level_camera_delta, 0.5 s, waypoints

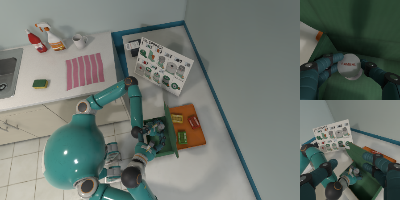R -12 775 231, 36 46 81, 84 22 -49, 48, tips 0 -33 146, 12 32 146, -12 32 147. L 28 1119 378, 60 71 37, 38 15 -91, 31, tips 0 25 145, 12 -20 146, -12 -26 147. Base. Camera 1164, -4 89 46, 100 4 0

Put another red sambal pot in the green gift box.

R500500500500500500501t500499500i500500501m500501500 L500503500500500501498t500501500i500500500m500501500 B500500500
